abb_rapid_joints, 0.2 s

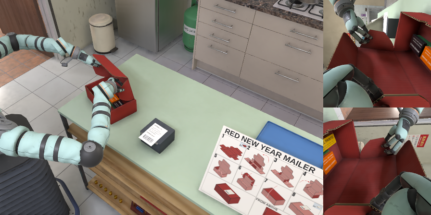R joints 65 60 -53 107 64 -41 -8, 602 -118 187, 70 1 -71, 20 96 20, 0, tips 11 26 103, 17 33 102, 4 41 100. L joints 65 56 -52 106 61 -46 -4, 603 96 186, 70 1 -71, -21 96 -20, 5, tips 12 -25 102, 17 -34 100, 3 -51 102. Torso joints 235. Base. Camera 129 -1053 1102, 43 56 -71, 80 -60 1
T_ROB_R: MoveAbsJ [65.3,59.9,-52.7,106.7,64.4,-41.1,-8.2], vmax, fine, tool0;
T_ROB_R: g_MoveTo 0.0;
T_ROB_R: Set_thumb [10.6,25.8,102.6];
T_ROB_R: Set_index [16.9,33.1,102.0];
T_ROB_R: Set_middle [3.7,40.5,100.4];
T_ROB_L: MoveAbsJ [65.3,55.5,-51.5,106.4,60.9,-45.7,-4.0], vmax, fine, tool0;
T_ROB_L: g_MoveTo 4.8;
T_ROB_L: Set_thumb [12.5,-25.4,102.4];
T_ROB_L: Set_index [16.5,-34.0,99.8];
T_ROB_L: Set_middle [3.5,-51.5,101.8];
Set_torso [234.7];
Set_base [0.0,0.0,0.0];

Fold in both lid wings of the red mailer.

T_ROB_R: MoveAbsJ [65.3,59.5,-52.8,106.5,64.2,-41.1,-8.2], vmax, fine, tool0;
T_ROB_R: Set_thumb [17.6,60.8,84.6];
T_ROB_R: Set_index [12.9,11.0,84.9];
T_ROB_R: Set_middle [4.7,32.5,98.4];
T_ROB_L: MoveAbsJ [65.4,55.3,-51.4,106.4,60.8,-45.9,-3.5], vmax, fine, tool0;
T_ROB_L: g_MoveTo 0.0;
T_ROB_L: Set_thumb [17.5,-55.3,87.4];
T_ROB_L: Set_index [13.6,-14.0,88.8];
T_ROB_L: Set_middle [3.5,-41.5,99.8];
Set_base [0.0,-0.1,0.0];
